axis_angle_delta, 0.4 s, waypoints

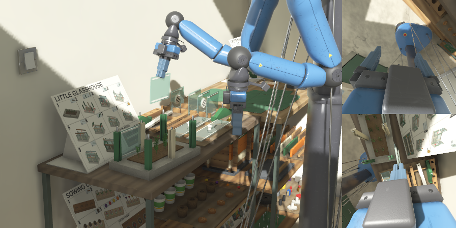R 497 -180 290, 22 29 -93, 86 -51 4, 3. L 211 251 216, 0 0 -100, 0 -100 0, 94. Base. Camera 301 1918 734, 7 -96 -28, -100 -7 1

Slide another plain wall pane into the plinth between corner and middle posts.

right position: 1.9 10.7 -0.8; rotation: 0.11 0.99 -0.11 2.2; gripper: 0.0
base: 0.0 0.0 0.0
